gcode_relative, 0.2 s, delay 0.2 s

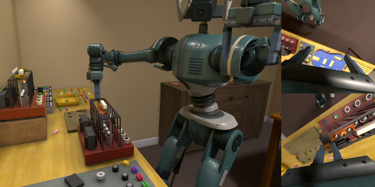R 422 -266 187, -1 0 -100, 45 89 0, 25. L 252 332 408, 0 0 -100, 0 100 0, 110. Base. Camera 767 612 437, -54 -80 -25, -83 56 2

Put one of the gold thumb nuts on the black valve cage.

T1 G91 G1 X-0.3 Y-0.4 Z-0.1 A0.0 B0.0 C-22.2 S0.0
